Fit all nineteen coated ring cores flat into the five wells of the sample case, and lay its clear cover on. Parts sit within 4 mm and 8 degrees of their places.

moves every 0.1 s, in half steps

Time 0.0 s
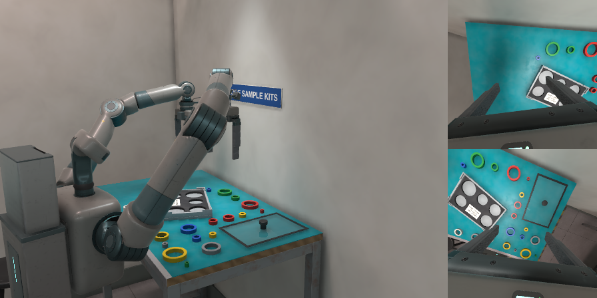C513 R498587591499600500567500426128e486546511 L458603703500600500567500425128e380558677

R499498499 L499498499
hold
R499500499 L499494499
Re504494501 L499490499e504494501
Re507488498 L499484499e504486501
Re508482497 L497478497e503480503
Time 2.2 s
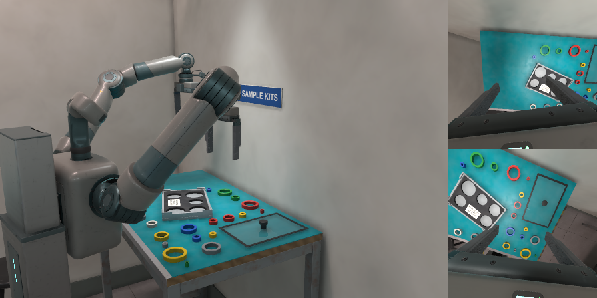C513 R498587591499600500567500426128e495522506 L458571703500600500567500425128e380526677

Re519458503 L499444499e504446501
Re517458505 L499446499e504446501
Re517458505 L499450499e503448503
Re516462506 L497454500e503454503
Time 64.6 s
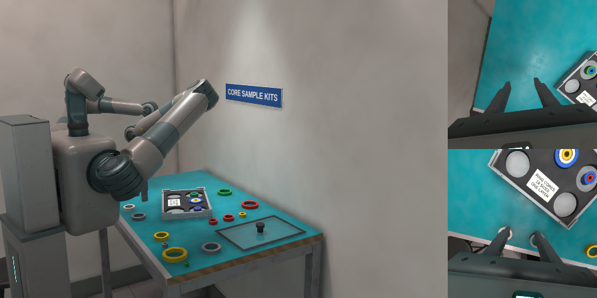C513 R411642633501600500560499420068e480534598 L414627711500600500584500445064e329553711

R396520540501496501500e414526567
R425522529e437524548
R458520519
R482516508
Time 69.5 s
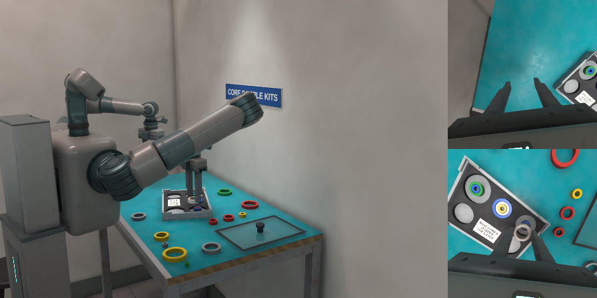C513 R470641626500600500561500421047e516542561 L414627711500600500584500445064e329553711

R515518495
hold
hold
R500500497
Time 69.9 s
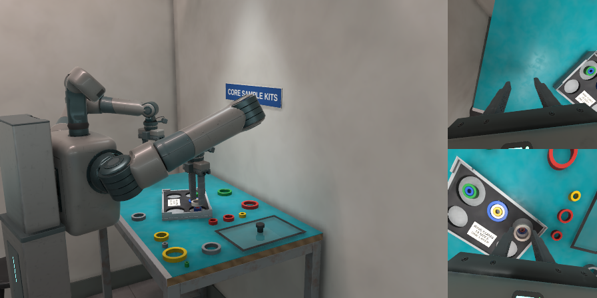C513 R472644625500600500561500421047e517544560 L414627711500600500584500445064e329553711

hold
hold
R500508497
R500516497
R500526497
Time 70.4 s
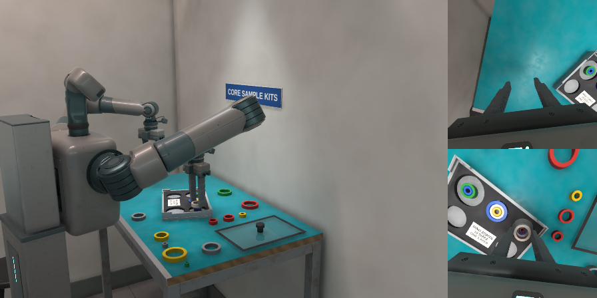C513 R472646625500600500561500421047e517545561 L414627711500600500584500445064e329553711

R500530497
R500528497
R500522497
R500514497
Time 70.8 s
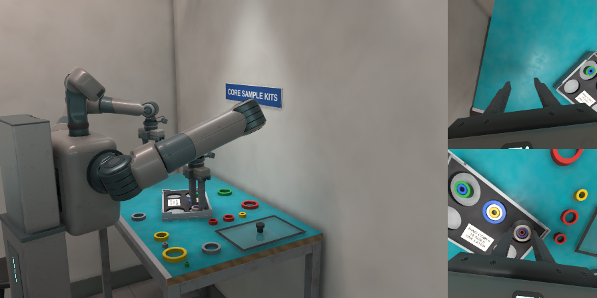C513 R472650625500600500561500421047e518548562 L414627711500600500584500445064e329553711

hold
hold
hold
R500500497500500500510
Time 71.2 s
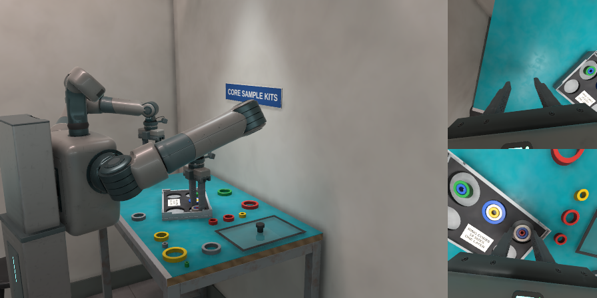C513 R473650625500600500561500421047e518548562 L414627711500600500584500445064e329553711

R500500497500500500507
hold
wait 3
R500486497
R496472496
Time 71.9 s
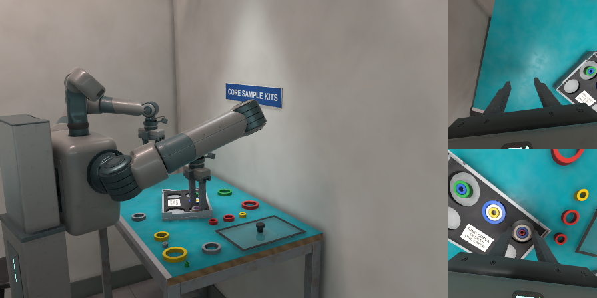C513 R472650625500600500561500421054e518548562 L414627711500600500584500445064e329553711

R467458492500498500500e485468505
R434454486e472458518
R397464476500496500500e461458540
R373478473500496500522e452464559
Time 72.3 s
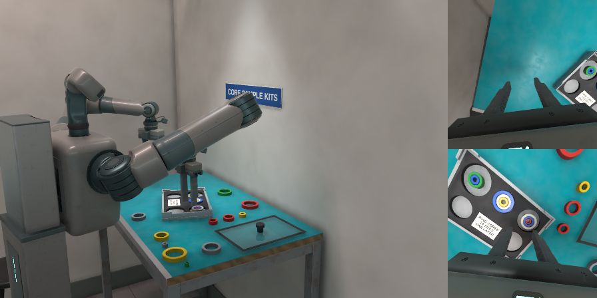C513 R462643623500600500562500422055e515542564 L414627711500600500584500445064e329553711

R360490469e444470573
R356496468499496501500e436474582
R356498468499496501500e426476587
R354500467e420480590
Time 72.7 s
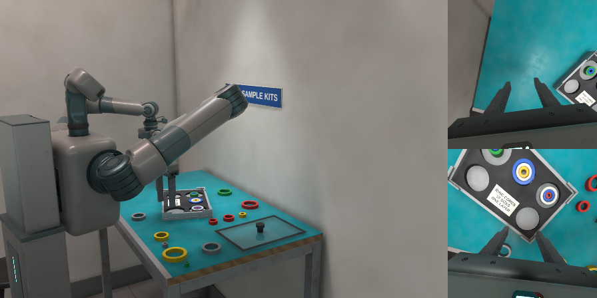C513 R439643619501600500564499423076e504537576 L414627711500600500584500445064e329553711

R358500468500496500500e413480589
R367504470501496501500e412486585
R394510476e424494571
R423514484500498503500e443504553
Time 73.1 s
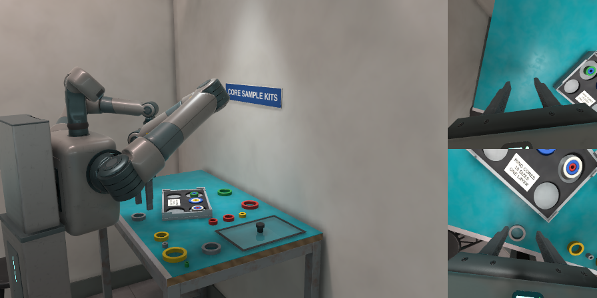C513 R419644615501600500565500424076e489534590 L414627711500600500584500445064e329553711

R457516491
R480514495
hold
R499504499 L500496497
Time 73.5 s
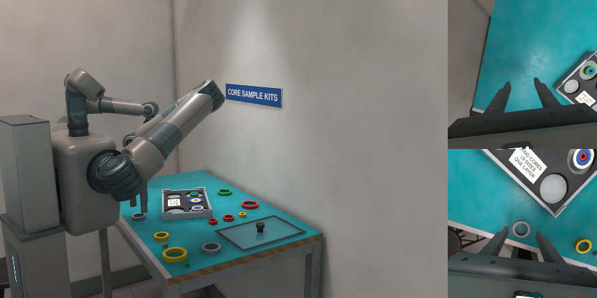C513 R416646614500600500565500424076e485535594 L414627711500600500584500445064e329553711

hold
hold
hold
R499510499
R497522497
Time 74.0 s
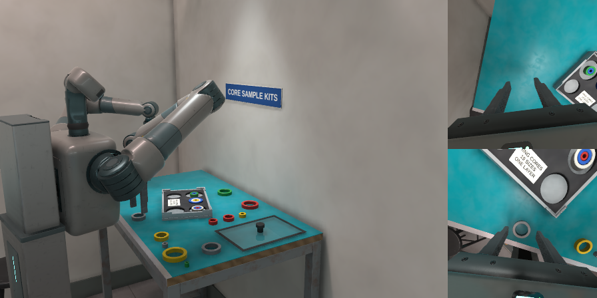C513 R416647614500600500565500424076e486535595 L414627711500600500584500445064e329553711

R496532499
R496534499
R499530499
R499522499
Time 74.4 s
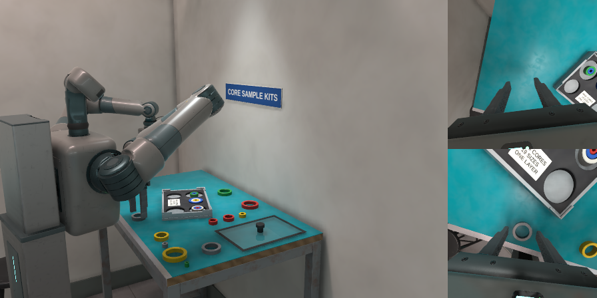C513 R415652614500600500565500424076e485539598 L414627711500600500584500445064e329553711

hold
hold
hold
R500500497500500500467
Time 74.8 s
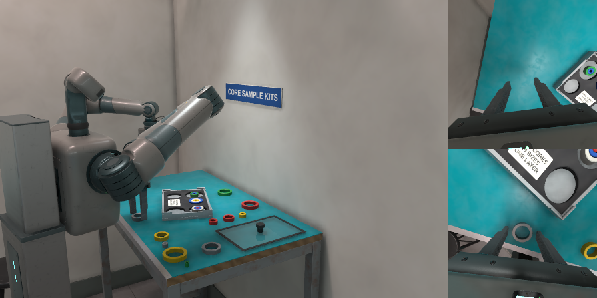C513 R415653614500600500565500424075e484540598 L414627711500600500584500445064e329553711

hold
hold
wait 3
R500486497
R500468497
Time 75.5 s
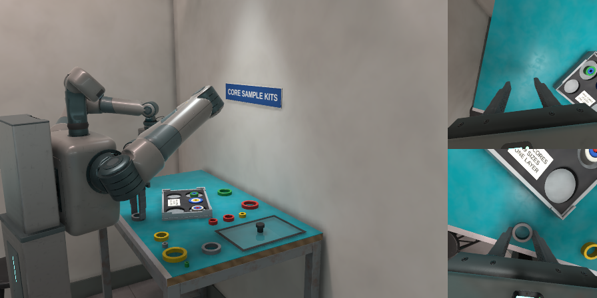C513 R415653614500600500565500424055e484540598 L414627711500600500584500445064e329553711

R506436505e511460467
R516416515
R542420543
R567442569
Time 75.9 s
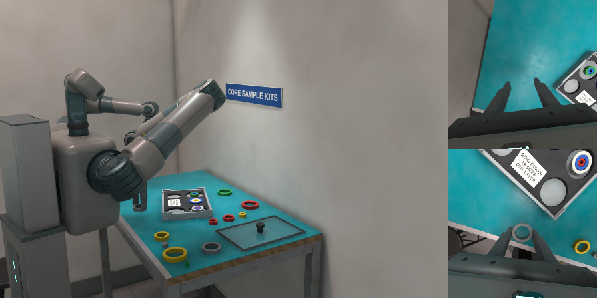C513 R417642617500600500565500424055e487534592 L414627711500600500584500445064e329552711

R589468592e550520467
R598486603
R601494606
R601498606
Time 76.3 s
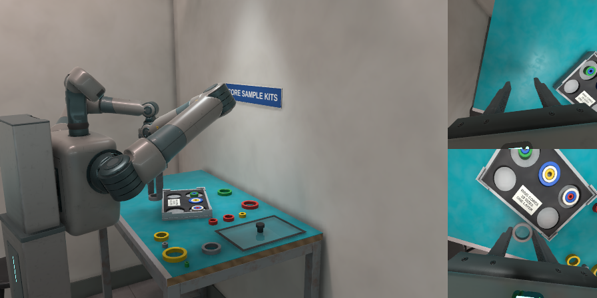C513 R432639633499600499565500424055e495538588 L414627711500600500584500445064e329553711

R601498606e524540500
R604500606
R602500607
R601500606
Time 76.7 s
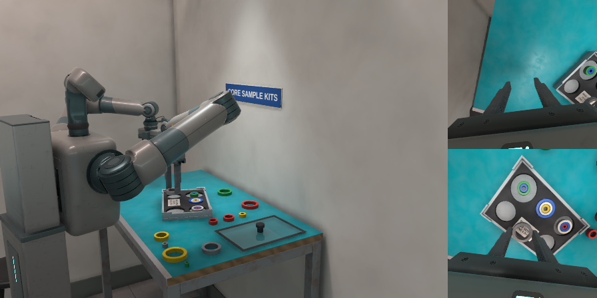C513 R448639650499600499565500424055e499545588 L414627711500600500584500445064e329553711

R598502603
R591508597e492544533
R573516578
R552524553
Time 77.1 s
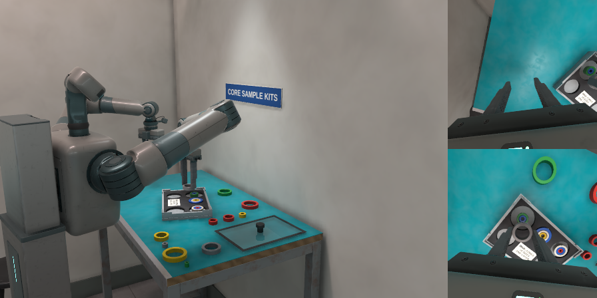C513 R462640666499600499565500424055e499552592 L414627711500600500584500445064e329552711

R528524528
R513518512
hold
R500502500501500499500
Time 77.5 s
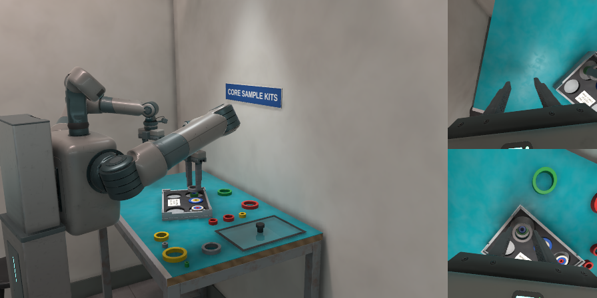C513 R466644670500600500565500424055e499555594 L414627711500600500584500445064e329552711

R499500499
hold
hold
hold
R500506497
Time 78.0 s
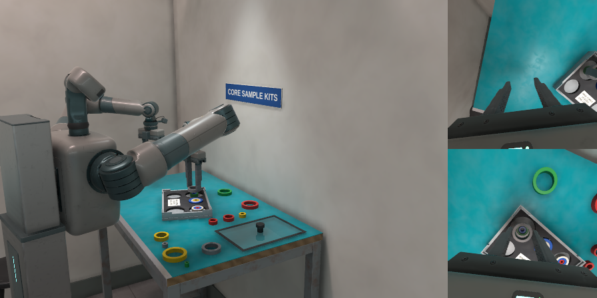C513 R466644670500600500565500424055e498555594 L414627711500600500584500445064e329552711

R500514497
R500524497
R500528497
R500528497
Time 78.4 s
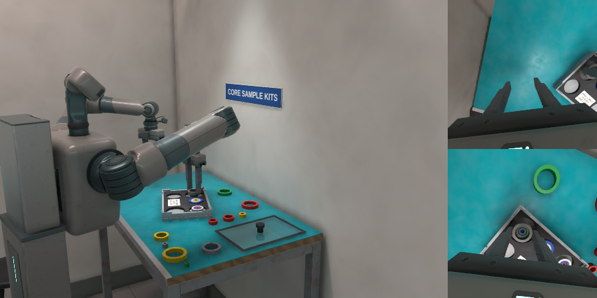C513 R466648670500600500565500424055e499557594 L414627711500600500584500445064e329552711

R500522497
R500514497
hold
hold
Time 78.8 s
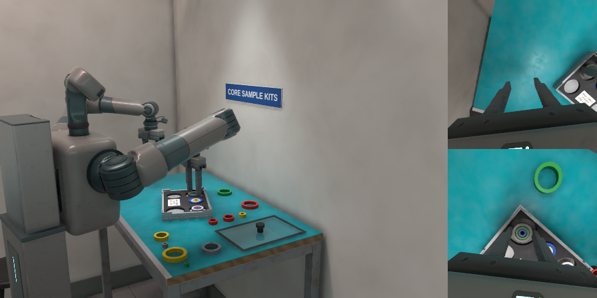C513 R466650670500600500565500424055e499559595 L414627711500600500584500445064e329552711

hold
R500498497500500500510
R500498497500500500508
hold
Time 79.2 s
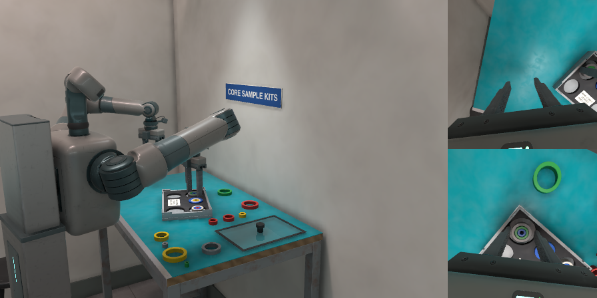C513 R466650670500600500565500424062e499559595 L414627711500600500584500445064e329552711

hold
hold
hold
hold
R500484497
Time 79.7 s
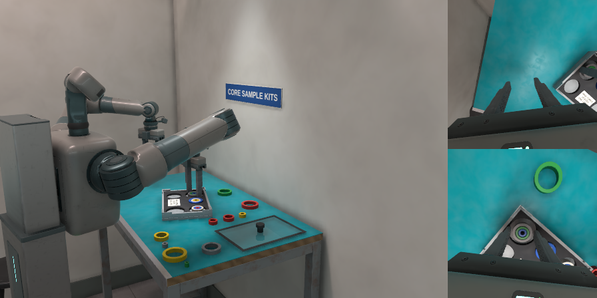C513 R466650670500600500565500424063e499559595 L414627711500600500584500445064e329552711

R506470500
R533456511500496500500
R566454525500494500500
R602464539500492500500
